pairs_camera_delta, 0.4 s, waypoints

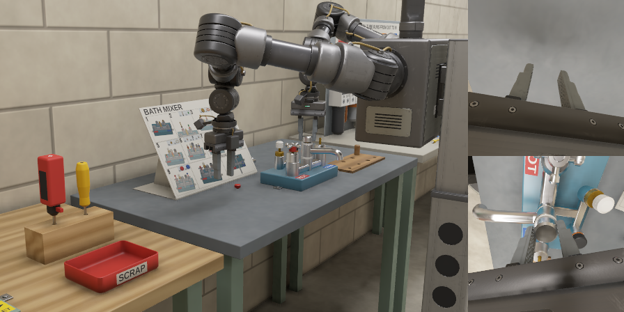R 246 -64 1790, -1 97 22, -96 -7 27, 33. L -29 49 1515, -1 97 23, 71 -15 68, 39. Base. Camera 1304, 1 -98 -22

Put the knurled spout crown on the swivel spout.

R: position x=+1 y=+3 z=-4 rotation rx=+0.1 ry=+0.0 rz=-0.1 grip=-10 | L: position x=+1 y=-1 z=+0 | base forward=+0 left=+0 turn_left=+0.0
